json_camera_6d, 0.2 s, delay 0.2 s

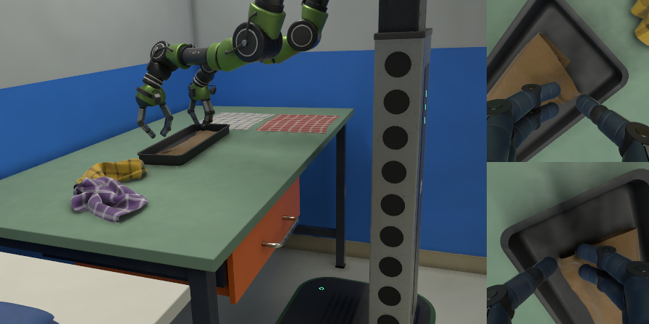R -159 -149 1783, 4 97 24, 81 11 -58, 20, tips 0 -19 145, 12 18 147, -12 18 146. L -268 -93 1478, 14 95 29, -92 23 -31, 16, tips 0 17 145, 12 -16 146, -12 -16 147. Base. Camera 1204, -5 -96 -28
{"right": {"position": [-0.159, -0.149, 1.783], "rotation": [0.590, -0.220, 0.777, 0.807, 0.109, -0.581], "gripper": 0.020, "thumb": [0.000, -0.019, 0.145], "index": [0.012, 0.018, 0.147], "middle": [-0.012, 0.018, 0.146]}, "left": {"position": [-0.268, -0.093, 1.478], "rotation": [0.356, 0.226, -0.907, -0.924, 0.230, -0.306], "gripper": 0.016, "thumb": [0.000, 0.017, 0.145], "index": [0.012, -0.016, 0.146], "middle": [-0.012, -0.016, 0.147]}, "base": [0.000, 0.000, 0.000]}

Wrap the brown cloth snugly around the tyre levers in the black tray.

{"right": {"position": [-0.154, -0.162, 1.781], "rotation": [0.591, -0.182, 0.786, 0.805, 0.085, -0.587], "gripper": 0.021, "thumb": [0.000, -0.020, 0.146], "index": [0.012, 0.018, 0.147], "middle": [-0.012, 0.018, 0.147]}, "left": {"position": [-0.264, -0.094, 1.470], "rotation": [0.164, 0.307, -0.937, -0.975, 0.194, -0.107], "gripper": 0.016, "thumb": [0.000, 0.017, 0.145], "index": [0.012, -0.017, 0.147], "middle": [-0.012, -0.016, 0.147]}, "base": [0.000, 0.000, 0.000]}
